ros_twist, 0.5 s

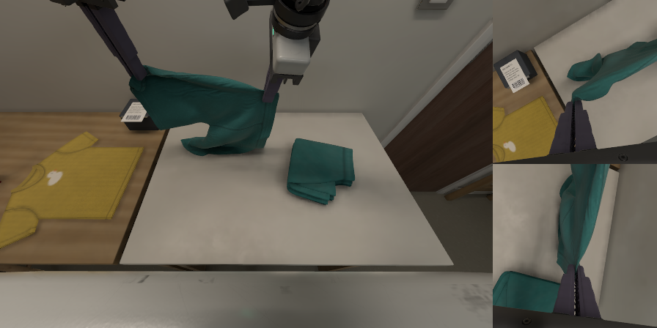R 510 -51 1056, 38 9 -92, 93 -1 38, 3. L 498 223 1117, 17 0 -98, -36 -93 -7, 3. Base. Head 0 54. Camera 143 0 1290, 58 0 -81, 0 -100 0

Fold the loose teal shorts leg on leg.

right_twist: {linear: {x: -0.048, y: 0.001, z: -0.011}, angular: {x: 0.00, y: 0.05, z: 0.00}}
right_gripper: {position: 0.000}
left_twist: {linear: {x: -0.055, y: -0.001, z: -0.011}, angular: {x: 0.01, y: 0.04, z: -0.11}}
left_gripper: {position: 0.000}
cmd_vel: {linear: {x: 0.000, y: 0.000}, angular: {z: 0.000}}
head: {pan: 0.00, tilt: 0.00}
